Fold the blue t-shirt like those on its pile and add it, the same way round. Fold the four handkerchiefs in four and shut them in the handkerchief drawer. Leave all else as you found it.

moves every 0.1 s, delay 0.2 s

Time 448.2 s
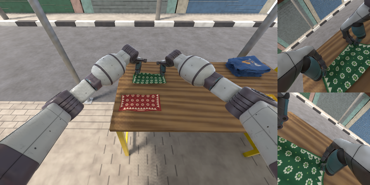C548 R555645442500600502499498600008t522546651i529574654m506575654e611585314 L502637434500600500479500402000t522447651i530430653m506433652e424596319 E500548

Rt501509498i500494499m500496499
Rt501512496i500491497m500495498
R501503500t502516494i500489496m500494498
hold
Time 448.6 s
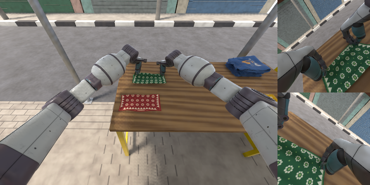C548 R555646442500600502499498600000t522551650i529571653m506571653e611585314 L502637434500600500479500402000t522447651i530430653m506433652e424596319 E500548

R500503499t502516494i500488496m500496499
hold
Rt502517493i500487495m500496498
Ri499486495
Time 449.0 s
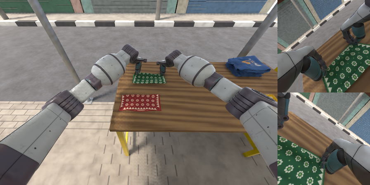C548 R555646442500600502499498600000t522554650i530571653m506568652e611585314 L501637434500600500479500402000t522447651i530430653m506433652e424596319 E500548

R501504500m500496498
hold
Rt502517493
Rm501496499
Ri500486495
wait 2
R501498498499496500500i499485494m500495498 L500498500500497500500
R501493496498491500500t502518492 L499496500500493500500
